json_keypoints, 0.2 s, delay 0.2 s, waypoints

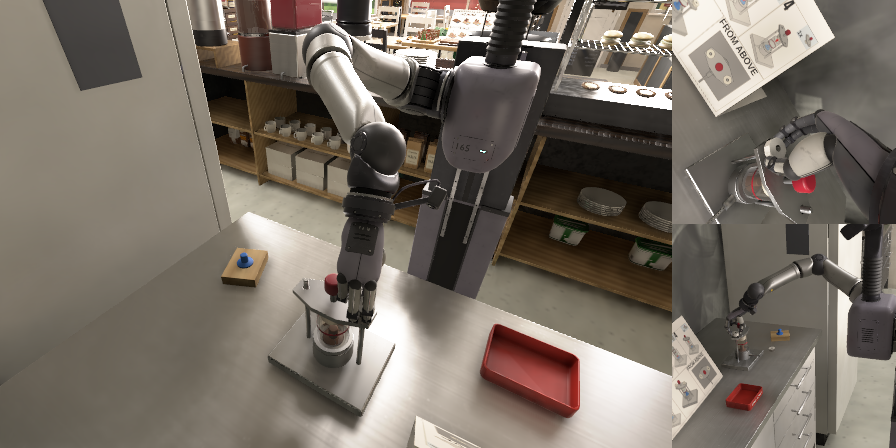R 609 -38 159, 0 0 -100, 97 24 0, 21, tips 13 22 104, 20 57 105, 5 55 105, -8 34 53. Base. Camera 888 68 510, -71 -38 -59, -48 87 2
{"arm": {"points": [608.6, -38.3, 279.1, 588.6, -43.3, 159.1, 628.5, -33.2, 159.1], "thumb": [12.6, 22.3, 104.3], "index": [19.6, 57.0, 105.0], "middle": [4.9, 55.1, 105.0], "ring": [-8.5, 34.2, 52.9]}, "base": [0.0, 0.0, 0.000]}

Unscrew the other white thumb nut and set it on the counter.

{"arm": {"points": [609.0, -38.4, 283.1, 597.1, -44.6, 163.1, 620.0, -31.9, 163.0], "thumb": [13.5, 35.6, 100.7], "index": [18.6, 49.0, 103.0], "middle": [4.9, 48.6, 102.4], "ring": [-8.4, 34.2, 49.9]}, "base": [-0.2, -0.1, 0.000]}
